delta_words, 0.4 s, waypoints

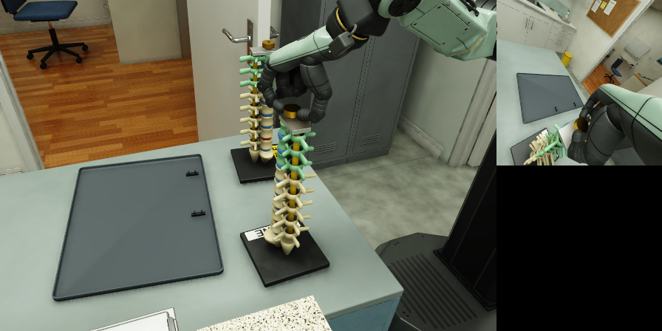R 76 345 598, 0 100 -1, -77 1 64, 14, tips 22 33 129, 23 78 130, 8 54 75, -13 52 67. Base. Camera 686, 0 60 80, 100 0 0

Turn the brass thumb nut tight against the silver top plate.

R left 2 away 2 ccw 37 open 5t500496500i500503500m500500500r500500500 B500500500
